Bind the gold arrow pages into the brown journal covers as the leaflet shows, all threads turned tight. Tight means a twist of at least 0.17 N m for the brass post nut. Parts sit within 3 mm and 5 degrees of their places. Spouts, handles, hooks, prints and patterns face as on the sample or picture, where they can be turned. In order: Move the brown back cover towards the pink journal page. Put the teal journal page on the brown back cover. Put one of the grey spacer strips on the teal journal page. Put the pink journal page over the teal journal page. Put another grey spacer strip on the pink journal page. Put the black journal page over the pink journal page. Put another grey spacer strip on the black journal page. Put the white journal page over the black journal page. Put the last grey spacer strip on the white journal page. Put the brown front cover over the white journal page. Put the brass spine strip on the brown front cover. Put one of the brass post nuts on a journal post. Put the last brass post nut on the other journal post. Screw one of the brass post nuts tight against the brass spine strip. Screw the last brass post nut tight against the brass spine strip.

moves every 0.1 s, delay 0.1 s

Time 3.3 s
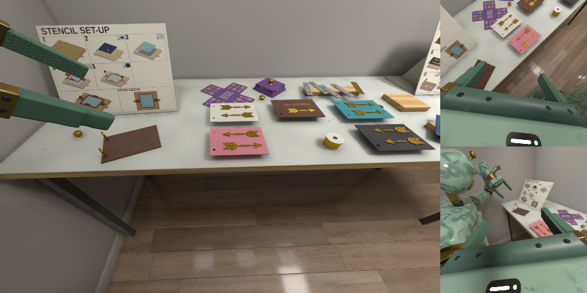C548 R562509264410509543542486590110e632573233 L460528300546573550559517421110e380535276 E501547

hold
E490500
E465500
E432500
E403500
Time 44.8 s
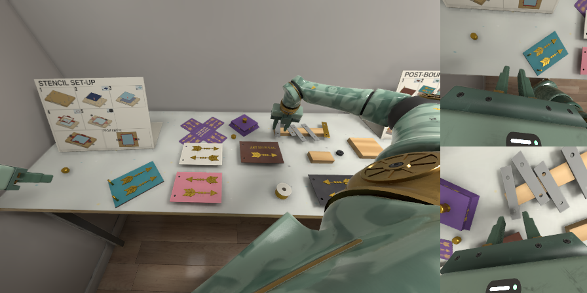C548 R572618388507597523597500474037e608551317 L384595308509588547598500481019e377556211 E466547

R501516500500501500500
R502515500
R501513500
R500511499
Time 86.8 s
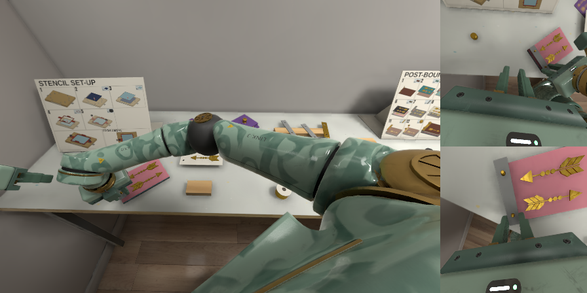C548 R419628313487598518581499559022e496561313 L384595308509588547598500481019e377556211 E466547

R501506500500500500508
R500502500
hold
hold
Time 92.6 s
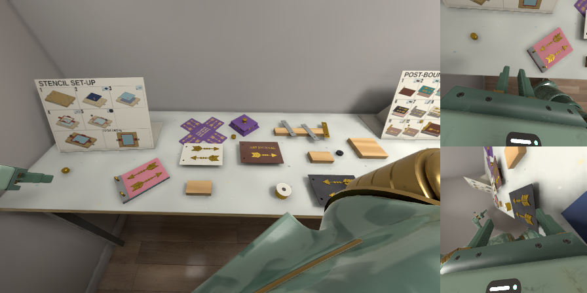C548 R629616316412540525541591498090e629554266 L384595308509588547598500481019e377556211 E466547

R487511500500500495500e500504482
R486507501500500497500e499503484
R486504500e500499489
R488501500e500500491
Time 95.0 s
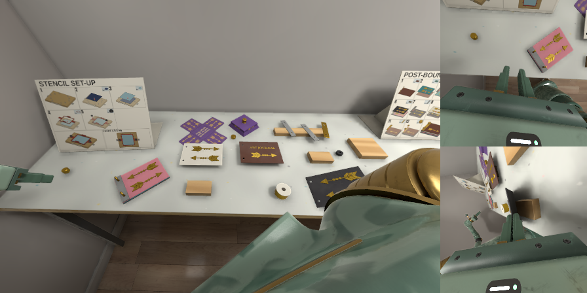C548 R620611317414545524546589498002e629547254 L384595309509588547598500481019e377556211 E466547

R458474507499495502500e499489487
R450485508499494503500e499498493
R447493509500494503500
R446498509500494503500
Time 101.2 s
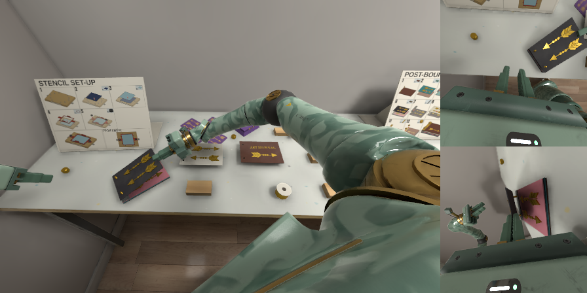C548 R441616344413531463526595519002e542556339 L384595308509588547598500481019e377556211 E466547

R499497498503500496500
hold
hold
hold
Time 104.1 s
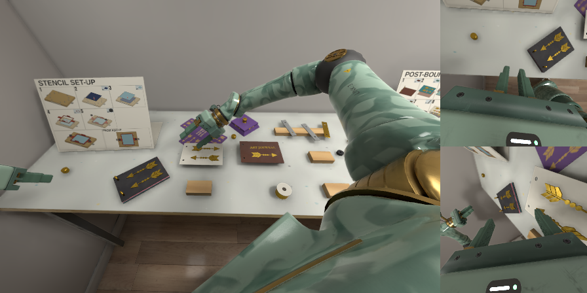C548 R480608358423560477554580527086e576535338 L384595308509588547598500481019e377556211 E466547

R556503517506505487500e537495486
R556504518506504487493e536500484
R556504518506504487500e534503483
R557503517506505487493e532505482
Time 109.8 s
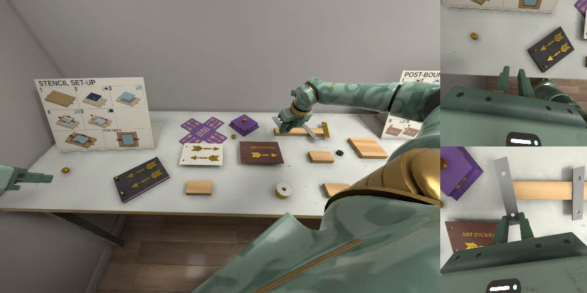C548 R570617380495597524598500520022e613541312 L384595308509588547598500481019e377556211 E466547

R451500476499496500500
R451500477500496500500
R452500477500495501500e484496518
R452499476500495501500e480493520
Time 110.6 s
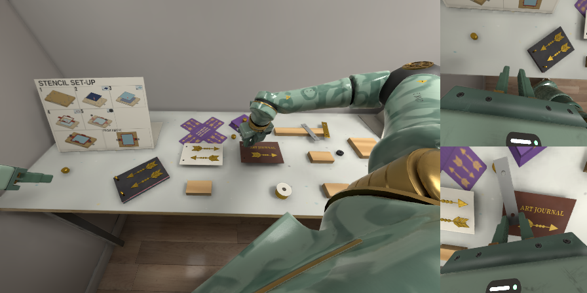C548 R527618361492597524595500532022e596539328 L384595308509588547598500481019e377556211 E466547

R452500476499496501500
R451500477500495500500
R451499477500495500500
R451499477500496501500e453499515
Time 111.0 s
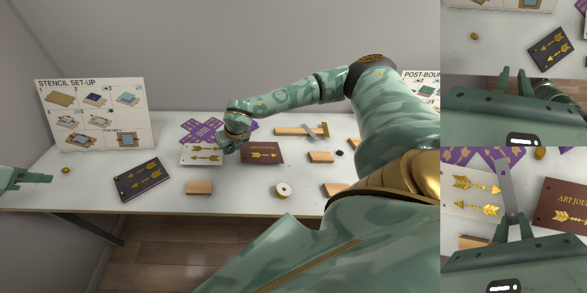C548 R506618351491597523592500538022e578539337 L384595308509588547598500481019e377556211 E466547

R452500477500496501500e451499512
R452499477500496500500e449501509
R452499476500496500500e451501506
R451499477500496501500
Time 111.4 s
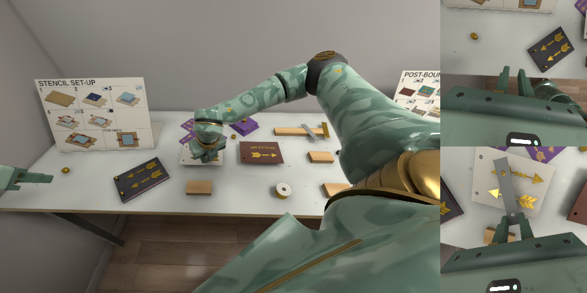C548 R485617341490597522590500543022e556538341 L384595308509588547598500481019e377556211 E466547

R451500477500496501500
R451500477500495500500
R452499477500496500500
R451499476500496501500
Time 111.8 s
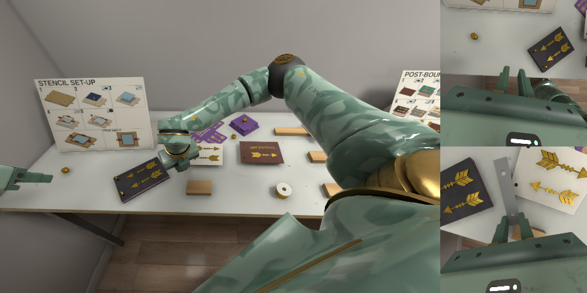C548 R463617332489597521587500549022e535540339 L384595308509588547598500481019e377556211 E466547

R451500476500496501500
R451499477501495501500
R452499477501495501500
R453500477500496501500
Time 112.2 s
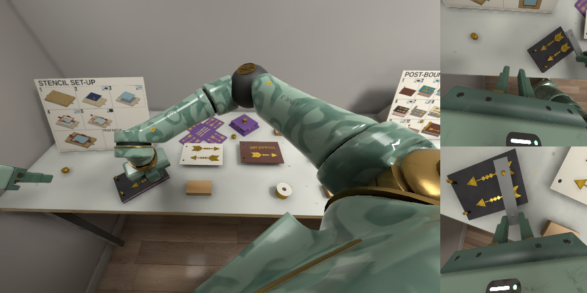C548 R442618322487597520584500554022e515543332 L384595308509588547598500481019e377556211 E466547

R455501479500496501500
R461502482
R474506488501498501500
R487509495
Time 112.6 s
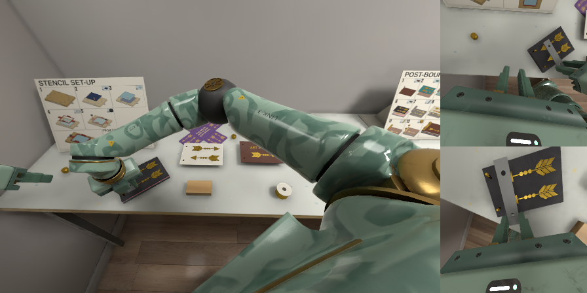C548 R426619314486597520582500557022e500546321 L384595308509588547598500481019e377556211 E466547

R495507499500499501500
hold
hold
hold
hold
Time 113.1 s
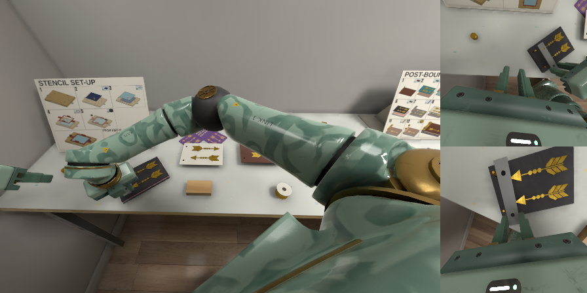C548 R424621314485597519581501558022e499547320 L384595308509588547598500481019e377556211 E466547

hold
hold
R501499501
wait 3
R495500498500499499500
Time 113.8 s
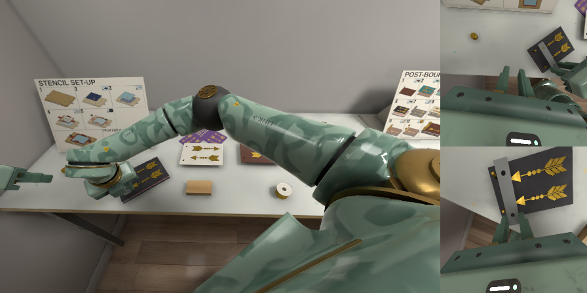C548 R425621314485597520581501558022e500547320 L384595308509588547598500481019e377556211 E466547

R489501497
R488503497
R490504498
R494504499500499500500
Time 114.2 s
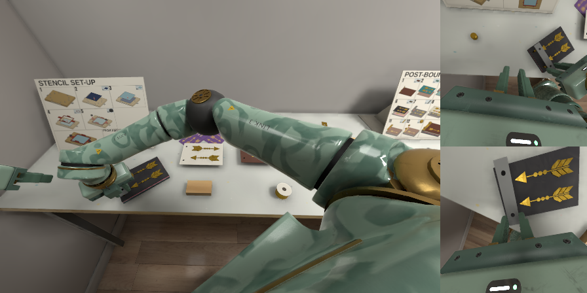C548 R421622313486597519581500559022e496549316 L384595308509588547598500481019e377556211 E466547

R498504499
R500505500
R501504500
R501502500
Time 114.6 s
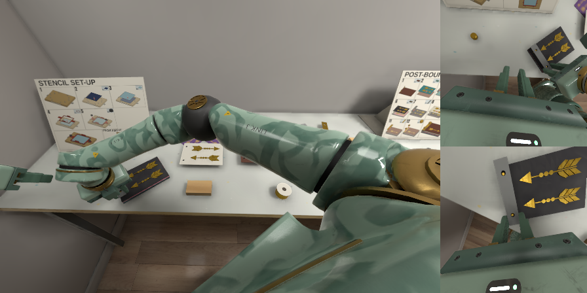C548 R419624313486597519580500560022e495550315 L384595308509588547598500481019e377556211 E466547

hold
hold
R500504500
R500508500
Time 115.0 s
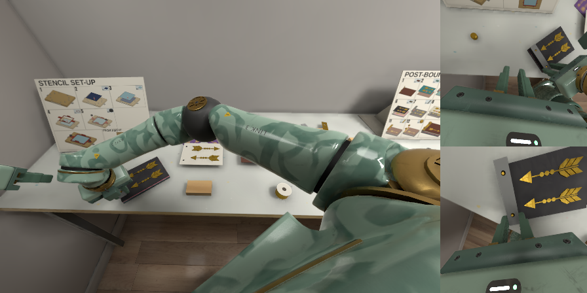C548 R419625313486597519580500560022e495551315 L384595308509588547598500481019e377556211 E466547

R500509500
R500508499500500500510
R500507499500500500508
R500503500
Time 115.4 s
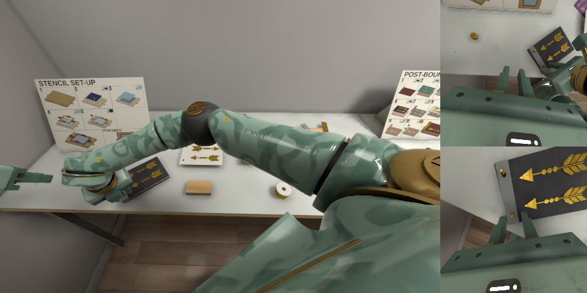C548 R419629313486597519580500559030e494553314 L384595308509588547598500481019e377556211 E466547

hold
hold
hold
hold
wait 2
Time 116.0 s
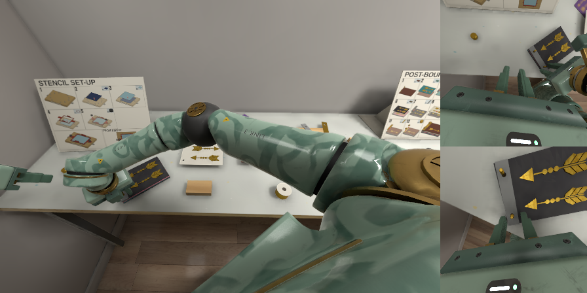C548 R420629313486597519580500559031e495553314 L384595308509588547598500481019e377556211 E466547

R500489500
R502479501499500500500
R511476505497498502500
R523479511496496505500
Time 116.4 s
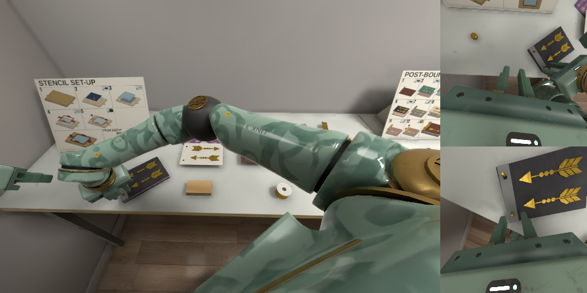C548 R421622314485597517580502560031e498549318 L384595308509588547598500481019e377556211 E466547

R534484517493494507500
R542489521491493509506
R546492522490494510500
R547493522490496510510
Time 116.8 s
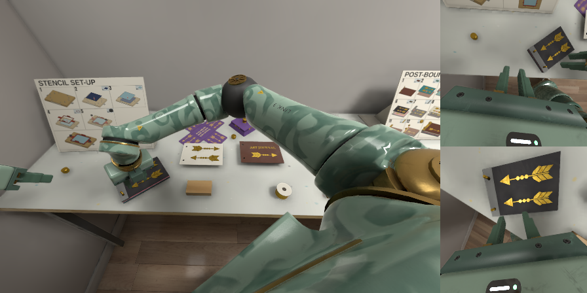C548 R437616322471596505573519566037e522548335 L384595308509588547598500481019e377556211 E466547

R547494522491500511500
R547495522491503511516
R546494523490505511500
R545494523490507511514e568504499
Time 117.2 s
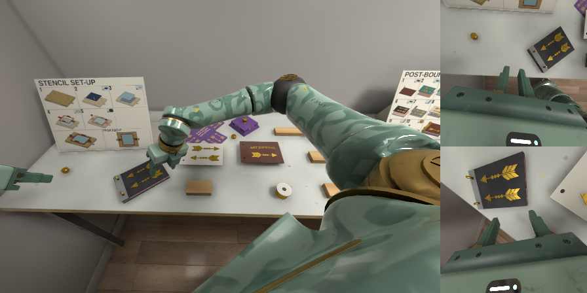C548 R457613332455589494570539560063e552552340 L384595308509588547598500481019e377556211 E466547

R545495523490510512500
R545496524490511513510
R544497525491513514500
R543498524491515516503
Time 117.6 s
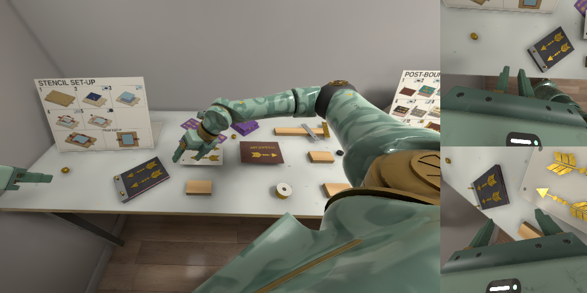C548 R477611342438578492569559542087e580554334 L384595308509588547598500481019e377556211 E466547

R539500522492517518500
R535501521492518518500
R531502520493517518500
R528502519494517517500
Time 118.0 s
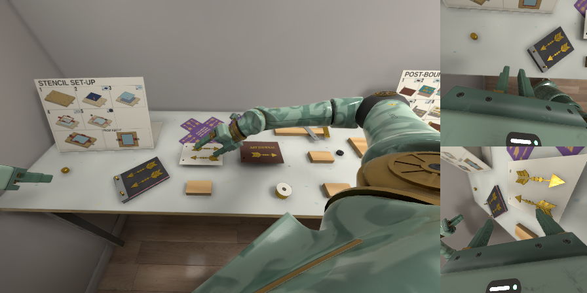C548 R493612352419558503558580519090e599554324 L384595308509588547598500481019e377556211 E466547

R525502517495516516500
R523502516495514514500
R521502514496513512500
R516501511497510510500
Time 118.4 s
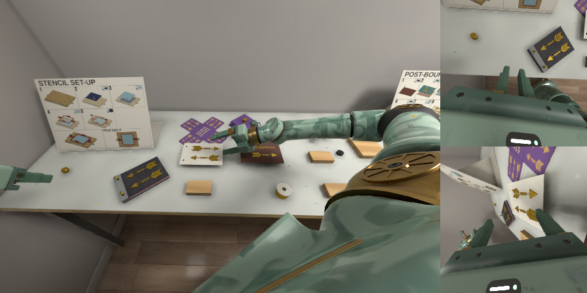C548 R503613359411542518543590503090e607558315 L384595308509588547598500481019e377556211 E466547

R511501507498507507500
R505500503
hold
hold
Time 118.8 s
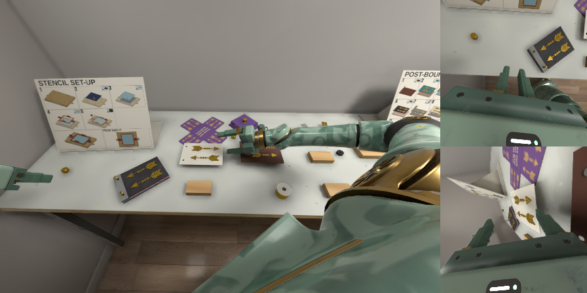C548 R506613361410537523537593499090e609561312 L384595308509588547598500481019e377556211 E466547

hold
hold
R497504500500501498500
R493510501500501495500
R491513502500501493500
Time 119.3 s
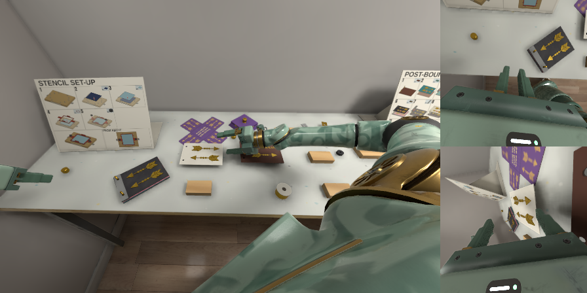C548 R505615361411539523540592499090e608561313 L384595308509588547598500481019e377556211 E466547

R490513503500501493500
R488510502500501495500
R486506501
R487503500
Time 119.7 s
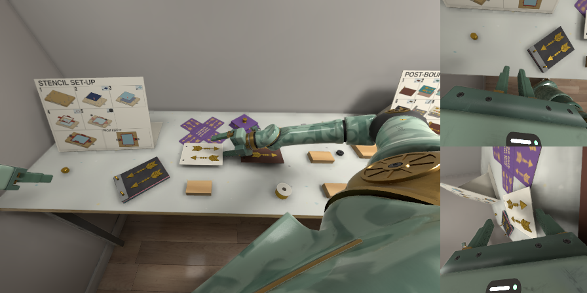C548 R500619362414545525546589498090e603560319 L384595308509588547598500481019e377556211 E466547

R489502500501500499500
R493501500
hold
hold
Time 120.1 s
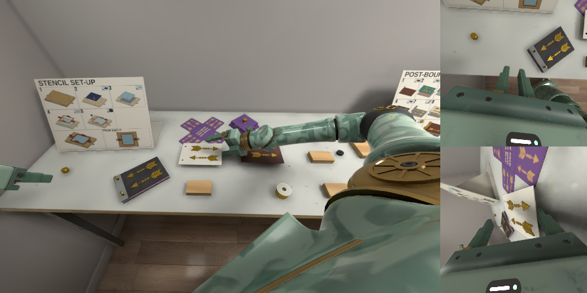C548 R497620362415546525547588499090e600560321 L384595308509588547598500481019e377556211 E466547

hold
R500499500500500500460
R500499500500500500460
R501500500500500500460
R501500499500500500460
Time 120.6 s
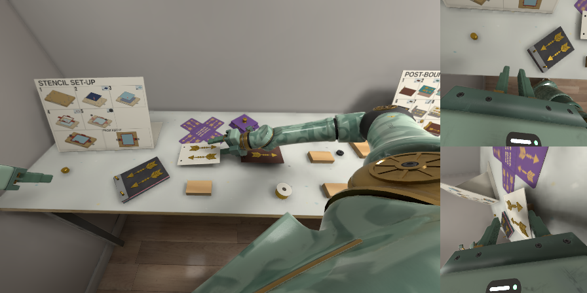C548 R497620362415546525547588498036e600560321 L384595308509588547598500481019e377556211 E466547

R500500499500500500465
R500499500
hold
hold
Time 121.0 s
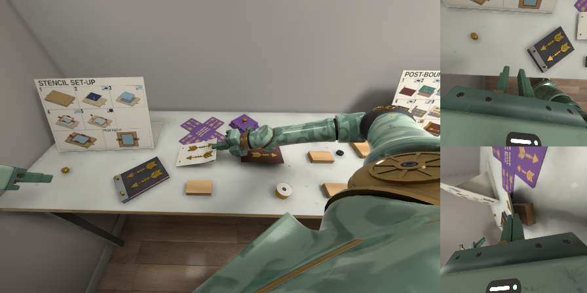C548 R497620362415546525547588498001e600560321 L384595308509588547598500481019e377556211 E466547

hold
hold
R503491499
R504480499
